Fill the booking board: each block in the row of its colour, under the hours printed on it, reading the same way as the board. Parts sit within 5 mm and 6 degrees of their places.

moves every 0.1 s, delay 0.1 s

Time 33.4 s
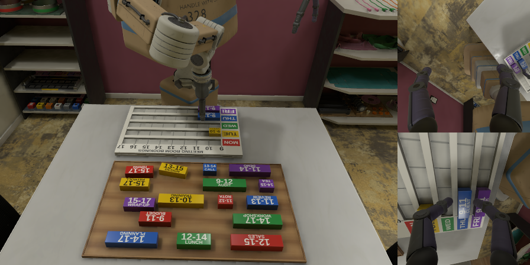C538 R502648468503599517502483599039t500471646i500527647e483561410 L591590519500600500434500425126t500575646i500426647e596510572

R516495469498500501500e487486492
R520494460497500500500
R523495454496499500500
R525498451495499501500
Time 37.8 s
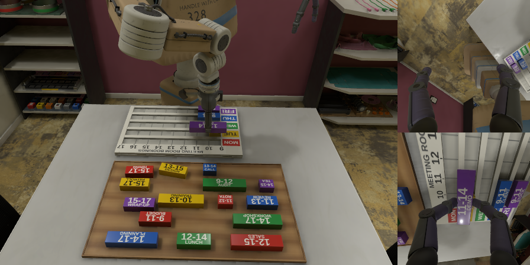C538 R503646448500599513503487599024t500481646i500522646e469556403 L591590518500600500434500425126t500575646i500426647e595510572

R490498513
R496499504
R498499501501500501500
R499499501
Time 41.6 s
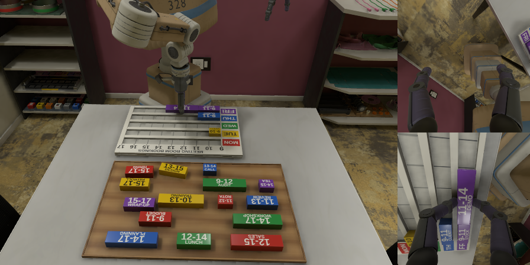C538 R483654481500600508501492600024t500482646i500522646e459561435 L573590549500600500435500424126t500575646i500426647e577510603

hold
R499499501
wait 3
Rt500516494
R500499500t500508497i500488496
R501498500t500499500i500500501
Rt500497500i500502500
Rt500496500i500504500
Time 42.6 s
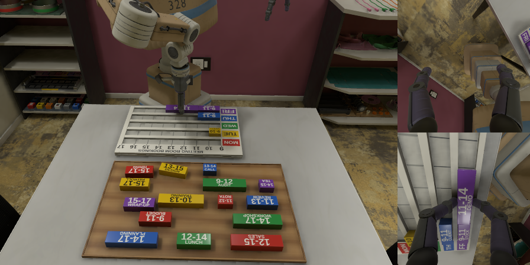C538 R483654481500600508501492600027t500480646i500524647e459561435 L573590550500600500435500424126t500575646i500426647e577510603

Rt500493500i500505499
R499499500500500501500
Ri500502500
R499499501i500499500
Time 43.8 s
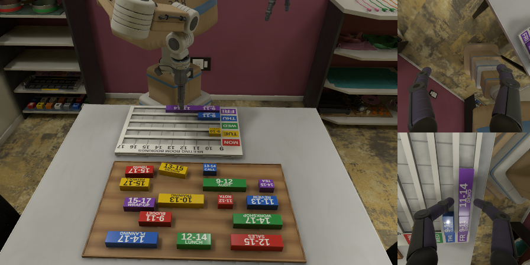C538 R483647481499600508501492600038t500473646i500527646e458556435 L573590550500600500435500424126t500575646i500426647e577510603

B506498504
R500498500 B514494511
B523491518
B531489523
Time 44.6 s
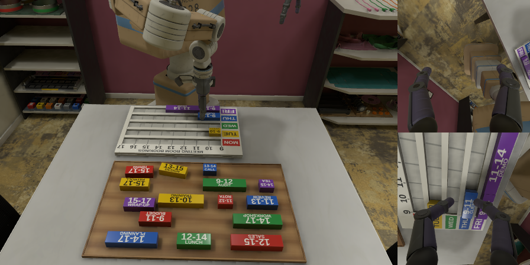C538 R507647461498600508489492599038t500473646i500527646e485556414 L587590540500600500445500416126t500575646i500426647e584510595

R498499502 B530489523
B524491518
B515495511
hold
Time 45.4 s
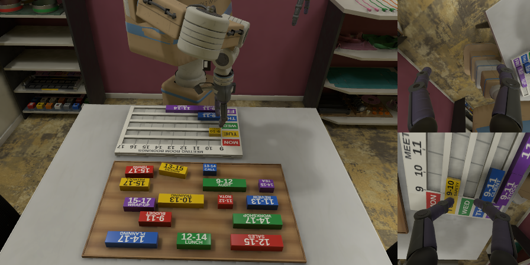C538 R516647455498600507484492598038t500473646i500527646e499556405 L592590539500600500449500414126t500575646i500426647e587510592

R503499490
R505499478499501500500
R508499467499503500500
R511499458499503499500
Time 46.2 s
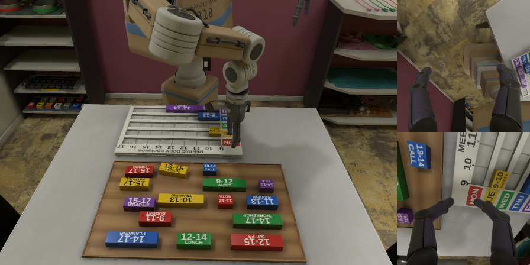C538 R525647424499600505490494599038t500473646i500527646e485554398 L592590538500600500449500414126t500575646i500426647e587510592

R515499446497504499500e498496500
R515499447497503499500e506495501
R515498448497503499500
R516498447498504499500
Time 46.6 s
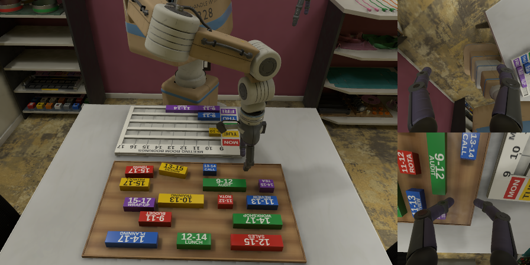C538 R533647400499600503496497600038t500473646i500527646e485552398 L592590538500600500449500414126t500575646i500426647e587510592

R514501451498503500500
R513505456497503500500
R511506465
R508505475498501500500
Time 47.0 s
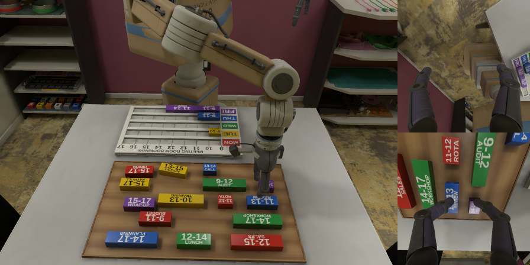C538 R539649381500600502500498600038t500473646i500527646e495556403 L592590538500600500449500414126t500575646i500426647e587510592

R504502487498501500500
hold
hold
hold
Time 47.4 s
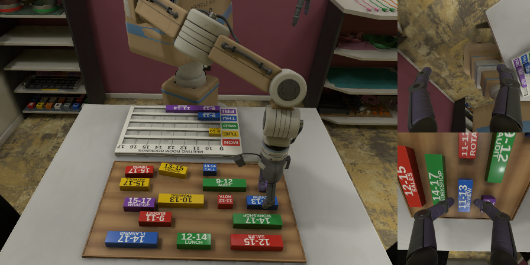C538 R540650377500600500501500600038t500473646i500527646e498557405 L592590538500600500449500414126t500575646i500426647e587510592

hold
hold
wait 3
R498508503t500510500i500490500
R497517503500501499500t500504499i500494499
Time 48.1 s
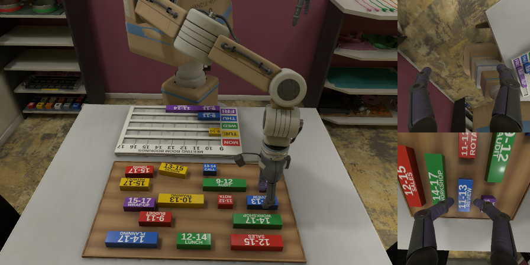C538 R540651377499600500501500600035t500475646i500526646e499558405 L592590538500600500449500414126t500575646i500426647e587510592

R498513503t500503500i500497500
R498503502t500500501i500499500
Rt500508498i500490497
R499497501t500515495i500480493
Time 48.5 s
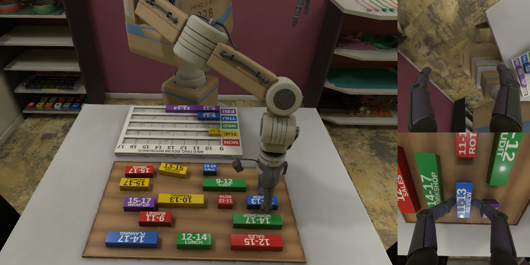C538 R540655378500600500502500600026t500479646i500521646e498561405 L592590538500600500449500414126t500575646i500426647e587510592

R499487501t500518493i500475490
R498477503
R496476513500499500500i500475490
R494480525501499500500
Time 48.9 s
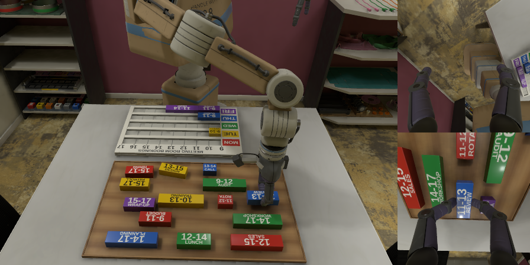C538 R540648379501600500501500600024t500480646i500520646e495556403 L592590538500600500449500414126t500575646i500426647e587510592

R491486537502498500500
R489491547503498501500
R488494554503497501500e487495496
R486497558503497500500e490497496 Le501501498
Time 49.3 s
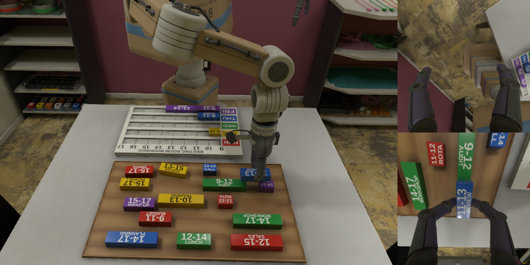C538 R535644398500600503498497600024t500480646i500520646e486552398 L592590538500600500449500414126t500575646i500426647e587510592

R486499560504497500500
R487499560504497500500
R487499561504497501500
R486499559504497501500
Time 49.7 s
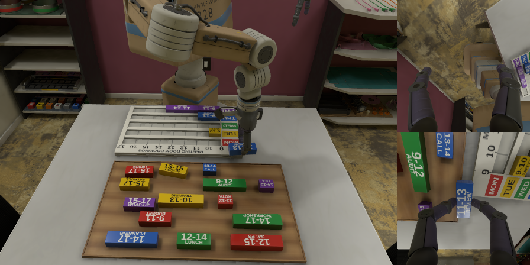C538 R529644424500600507494493600024t500480646i500520646e485553398 L592590538500600500449500414126t500575646i500426647e587510592

R486500561504497501500
R486499560504497501500e523504510
R486499561504497501500e529504514
R487499558503497500500e532507518
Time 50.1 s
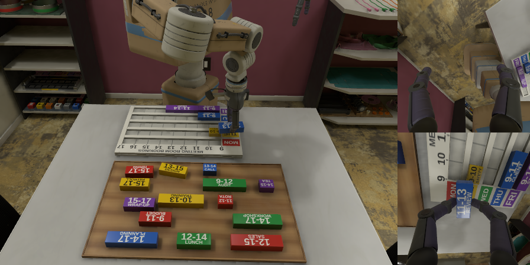C538 R522644453499599511489489599024t500480646i500520646e495555403 L592590538500600500449500414126t500575646i500426647e587510592

R487502555503497500500e533509521
R488503552503497501500
R490502540503498501500
R493499529502498500500
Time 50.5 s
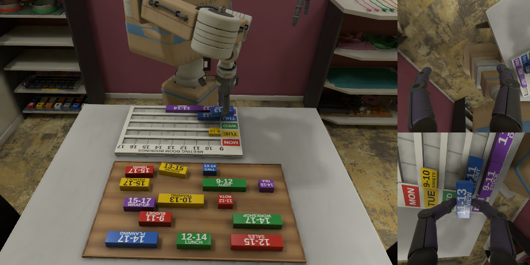C538 R518645471498599514485486598024t500480646i500520646e509558413 L592590538500600500449500414126t500575646i500426647e587510592

R495498516
R498499506501500500500
hold
hold
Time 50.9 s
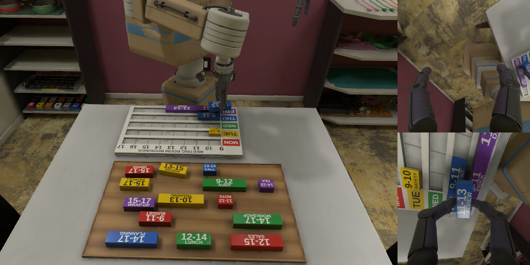C538 R517645475498599515484485598024t500480646i500520646e511559415 L592590538500600500449500414126t500575646i500426647e587510592

hold
hold
R499499499
hold
R499499499
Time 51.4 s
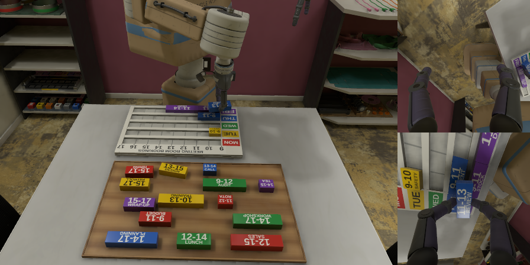C538 R517645475498599515484484598024t500480646i500520646e511559415 L592590538500600500449500414126t500575646i500426647e587510592

hold
hold
hold
B497498495
B488492481
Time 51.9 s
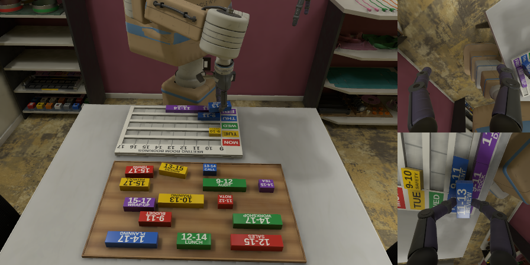C538 R516645474498599515485484598024t500480646i500520646e510559415 L592590538500600500449500414126t500575646i500426647e587510591

B476484463
B469479452
B468479451
B473483458
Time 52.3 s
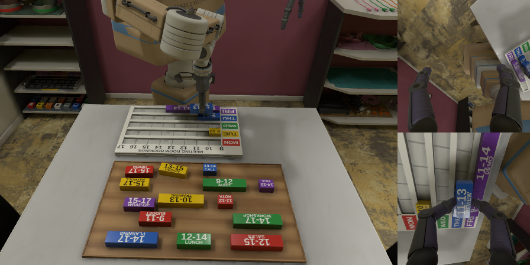C538 R493645471500599516498484599024t500480646i500520646e480559413 L577589524500600500438500422126t500575646i500426647e579510578

B484490475
hold
hold
hold
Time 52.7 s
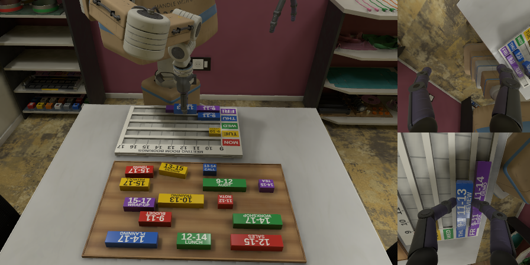C538 R487646471500599516502484599024t500480646i500520646e470559413 L573590520500600500435500424126t500575646i500426647e577510573

hold
hold
hold
hold
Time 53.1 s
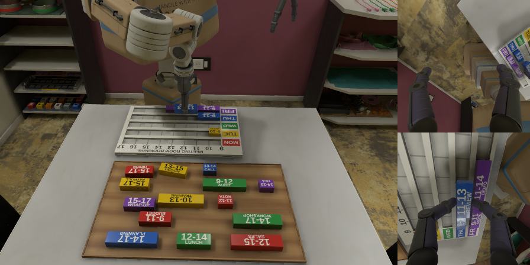C538 R487645471501599516502484599024t500480646i500520646e470559413 L573590520500600500435500424126t500575646i500426647e577510574

hold
hold
hold
R498505501500500499500
R498512501
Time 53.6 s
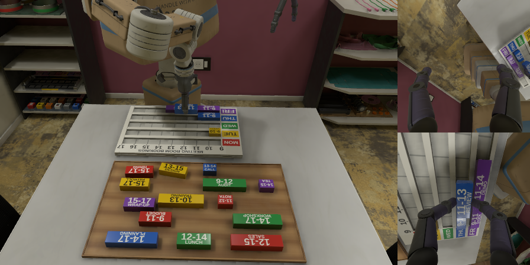C538 R487646471501599516502484599024t500480646i500520646e470560413 L573590520500600500435500424126t500575646i500426647e577510574

R499514500500500499500
R500513500
R500508499
R500504499
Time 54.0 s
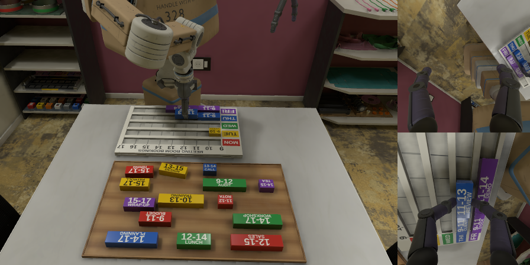C538 R487652471502599516502484599024t500480646i500520646e470565413 L573590520500600500435500424126t500575646i500426647e577510574

R501502500
R501502501
R500501501
hold
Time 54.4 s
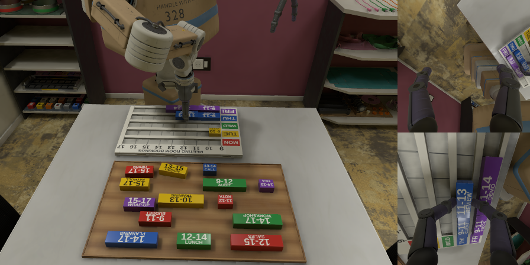C538 R488653470502599516502484599024t500480646i500520646e470566413 L573590520500600500435500424126t500575646i500426647e577510574

hold
Rt500509497i500487496
R500499500t500501500i500499500
Rt500498500i500502500
Rt500495500i500503500
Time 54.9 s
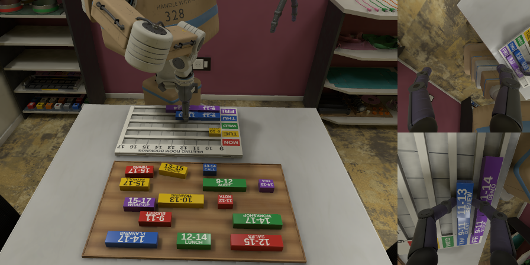C538 R488653470502599516502484599028t500479646i500523646e469566413 L573590520500600500435500424126t500575646i500426647e577510574

Rt500495500i500503500
hold
Rt500497500
Rt500497500
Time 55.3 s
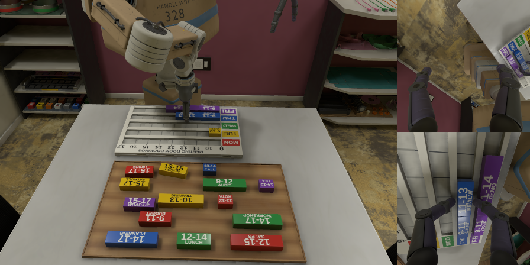C538 R488653470502599516502484599033t500476645i500525646e470566413 L573590520500600500435500424126t500575646i500426647e577510574

R498494500
R498484499
R498482493i500501500
R496490482t500500501
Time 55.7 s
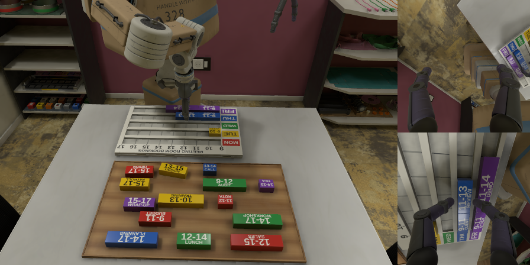C538 R487649469502599516502484599036t500473645i500526646e468562412 L573590520500600500435500424126t500575646i500426647e577510574

R495496468499500500500i500501500
R492495456498500500500i500501500
R490495447497500500500t500499500
R490497441497500501500
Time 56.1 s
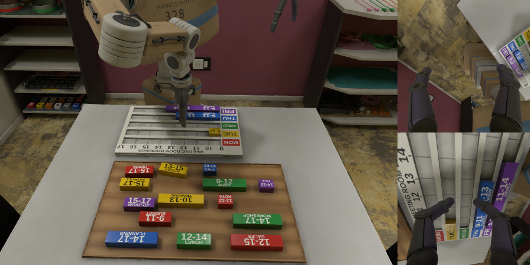C538 R485647450502599513502487599037t500473646i500527646e452559404 L573590520500600500435500424126t500575646i500426647e577510574

R489498439497500501500e459490490
R489498438497500500500e462489493
R489499438496500500500
R489499438
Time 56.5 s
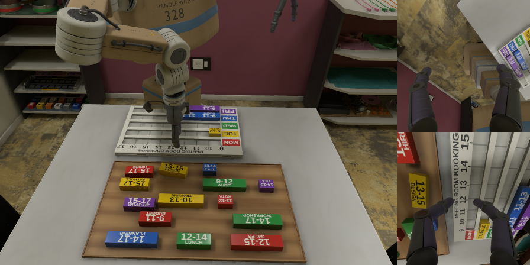C538 R481647423501600510502490599038t500472646i500527647e435555400 L573590520500600500435500424126t500575646i500426647e577510574

R490498438496500500500
R490499439496500501500
R490499438496499501500
R490498438496499500500
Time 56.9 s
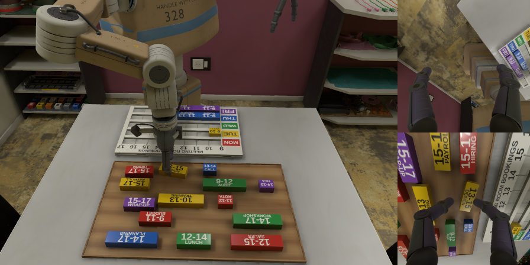C538 R477647395501600506502494600038t500472646i500527647e429554399 L573590520500600500435500424126t500575646i500426647e577510574

R491500440496500500500
R492503444496500501500
R493505452496500501500
R495505463
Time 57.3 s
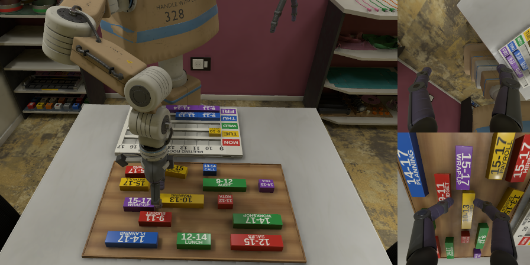C538 R473649370500600503502497600038t500472646i500527647e435555400 L573590520500600500435500424126t500575646i500426647e577510574

R498503478497500500500
R500501492
hold
hold
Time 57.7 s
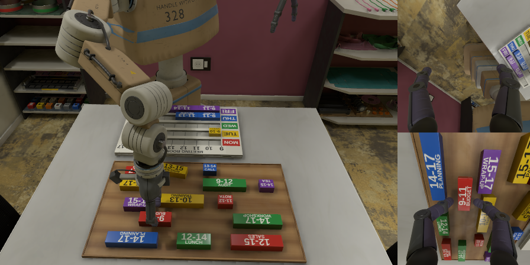C538 R473650364500600501502499600038t500472646i500527647e439557400 L572590520500600500435500424126t500575646i500426647e577510574

hold
hold
R500498502
R500498503
R500498504
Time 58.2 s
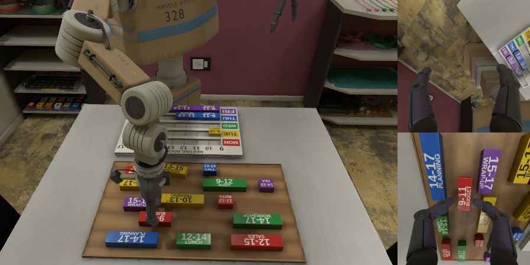C538 R473650364500600500502500600038t500472646i500527647e439557400 L573590520500600500435500424126t500575646i500426647e577510574

R500498503
hold
hold
R499508501500499500500t500506500i500494500
R499517501t500502500i500497500
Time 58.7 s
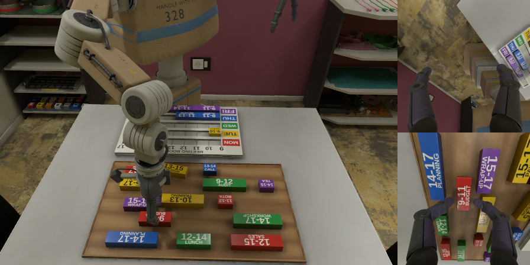C538 R473650364501600500502500600038t500472646i500527647e439558400 L573590520500600500435500424126t500575646i500426647e577510574

R499512501t500508498i500489497
R499502501499499500500t500505500i500495500
R499498502
R500496502t500504499i500493499
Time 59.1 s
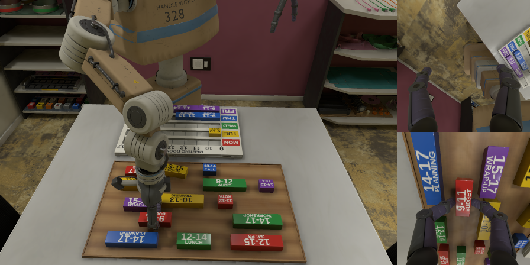C538 R473655364500600500500500600027t500478646i500521647e440560400 L573590520500600500435500424126t500575646i500426647e577510574

R500487502t500511496i500483494e502490500
R501477503t500516493i500475489
R504476511501500500500
R508481521t500517493i500474489
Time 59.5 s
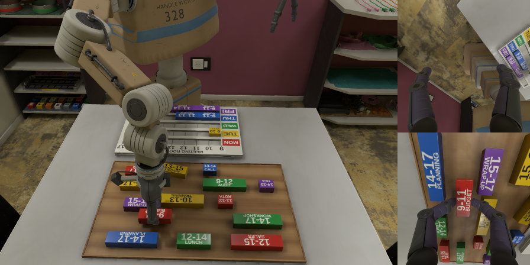C538 R474648366500600500500500600024t500479645i500520646e438554400 L573590520500600500435500424126t500575646i500426647e577510574

R514486532502501500500
R519491541503501500500
R522494546503500500500t500517494
R523497549503500500500
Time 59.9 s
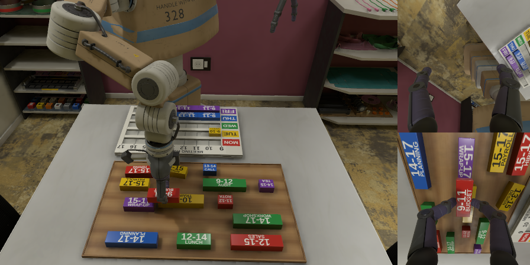C538 R480644380500600503501497600024t500479645i500520646e436552400 L573590520500600500435500424126t500575646i500426647e577510574

R524499551504500500500
R525499552504500500500
R525499552504500500500
R524498551504500500500e524501505
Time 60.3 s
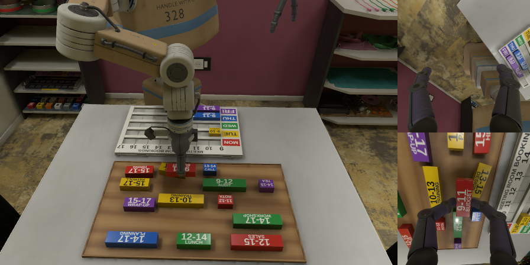C538 R491644402500600507501493600024t500479646i500520646e443554401 L573590520500600500435500424126t500575646i500426647e577510574

R523498550504500500500e527499506
R524499550504500500500e531498508
R523502548504500500500e531501510
R520503542503500499500e526503510
